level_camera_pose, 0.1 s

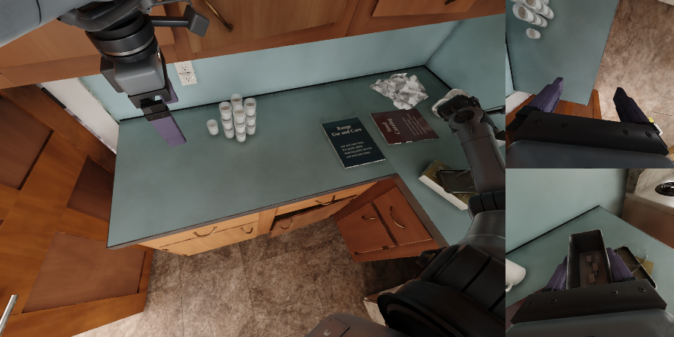R 825 537 418, 85 49 -20, -23 0 -97, 59. L -147 256 250, 2 100 4, 30 3 -95, 94. Base. Camera 729, 0 87 49, 100 0 0
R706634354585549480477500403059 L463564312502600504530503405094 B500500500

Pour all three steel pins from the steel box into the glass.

R707634354585548480477500403049
